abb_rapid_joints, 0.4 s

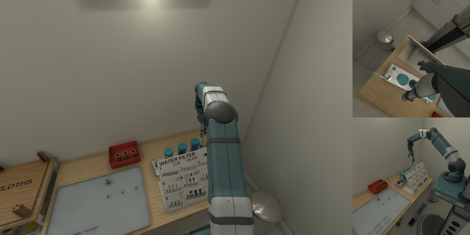R joints 19 50 61 69 167, 688 -226 320, 60 -7 -80, -79 9 -61, 96, tips 13 29 128, 26 142 99, 4 145 110. Torso joints 756. Base. Camera 22 146 940, 74 -25 -62, -32 -95 0
MoveAbsJ [19.2,50.3,60.7,68.7,167.1], vmax, fine, tool0;
g_MoveTo 96.0;
Set_thumb [13.1,29.3,127.5];
Set_index [26.4,141.5,99.2];
Set_middle [4.3,145.0,109.7];
Set_torso [756.4];
Set_base [0.0,0.0,0.0];

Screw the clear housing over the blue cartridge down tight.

MoveAbsJ [24.2,36.5,74.3,69.4,167.0], vmax, fine, tool0;
Set_thumb [12.8,30.5,126.8];
Set_index [26.6,141.5,98.8];
Set_middle [4.0,145.0,109.7];
Set_base [-0.1,0.0,0.0];
